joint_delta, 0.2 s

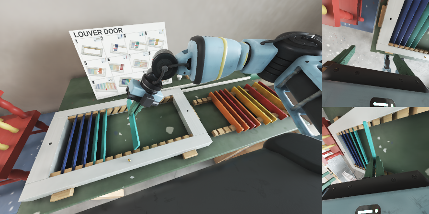R joints 127 31 -97 108 -70 51 69, 462 14 933, -6 59 -80, 0 -81 -59, 5. L joints 149 79 -90 131 113 -107 55, 341 351 1029, 0 0 -100, 0 -100 0, 110. Torso joints 361. Base. Camera 204 -21 1257, 61 -18 -77, -28 -96 0

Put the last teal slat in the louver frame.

R472442501462481457514495 L494502495503495505499500 T504 B500500500
